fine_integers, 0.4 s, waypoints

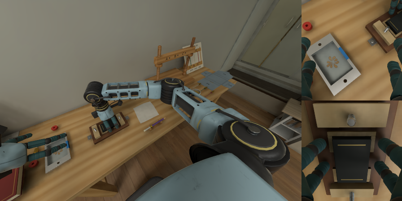R 488 -35 853, 0 1 -100, -100 0 0, 67, tips 19 -41 131, 19 42 131, -19 42 131, -19 -41 131. L 460 186 970, 58 -40 -71, -57 -82 0, 109, tips 19 63 131, 19 -62 131, -19 -62 131, -19 62 131. Base. Head -35 46. Camera 120 -45 1336, 57 -40 -72, -57 -82 0
48773,-3515,85277,-22202,22141,34,6723,1868,-4121,13120,1857,4221,13088,-1857,4170,13113,-1857,-4149,13091,46022,18566,97035,25830,-8112,10744,10942,1857,6316,13138,1857,-6246,13111,-1857,-6247,13110,-1857,6245,13112,0,0,0,-6093,8013

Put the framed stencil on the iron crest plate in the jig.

48774,-3460,92151,-22203,22140,34,6677,1867,-4115,13124,1857,4182,13089,-1857,4189,13114,-1857,-4259,13088,46021,18564,97041,25827,-8115,10755,10991,1857,6339,13130,1857,-6285,13098,-1857,-6286,13098,-1857,6284,13099,-10,12,1,-6084,8008
